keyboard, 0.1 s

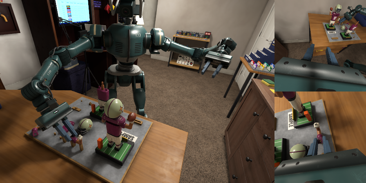R -221 436 369, 58 77 -27, -42 0 -91, 17. L 363 244 620, -58 54 -61, -72 1 69, 40. Base. Camera 1306, 4 51 86, 100 -7 0

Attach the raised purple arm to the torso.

R> r5 x17
